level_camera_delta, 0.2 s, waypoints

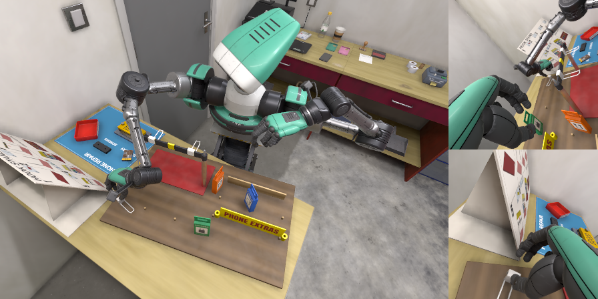R -318 732 406, -27 96 -10, -77 -16 61, 28, tips 15 26 124, 24 68 125, 6 68 125, -10 40 66, -21 39 60. L 152 485 457, -33 94 -6, 92 33 20, 24, tips 15 -27 125, 24 -66 126, 6 -66 125, -10 -40 66, -21 -39 60. Base. Camera 808, 6 75 65, 100 -8 0

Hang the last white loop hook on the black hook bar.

R501523500499500500501t500500500i500500500m500500500r500500500l500500500 L500500500500500500501t499502500i500499500m500500500r500500500l500499499 B500500500
